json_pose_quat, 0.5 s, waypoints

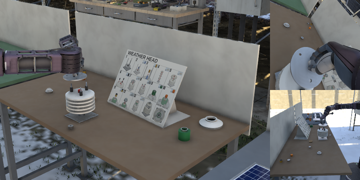R 594 -155 216, 3 0 -100, 94 35 3, 12, tips 13 24 105, 20 50 105, 4 49 105, -9 36 47, -18 35 43. Base. Camera -741 -1252 791, 81 46 -36, 49 -87 -1
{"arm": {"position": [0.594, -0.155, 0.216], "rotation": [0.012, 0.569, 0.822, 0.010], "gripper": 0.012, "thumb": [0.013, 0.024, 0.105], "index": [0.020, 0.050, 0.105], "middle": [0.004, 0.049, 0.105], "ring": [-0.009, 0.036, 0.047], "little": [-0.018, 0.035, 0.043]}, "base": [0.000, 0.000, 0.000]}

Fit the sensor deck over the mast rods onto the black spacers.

{"arm": {"position": [0.588, -0.184, 0.197], "rotation": [0.016, 0.589, 0.808, 0.009], "gripper": 0.000, "thumb": [0.014, 0.039, 0.101], "index": [0.018, 0.042, 0.102], "middle": [0.004, 0.042, 0.102], "ring": [-0.009, 0.035, 0.047]}}
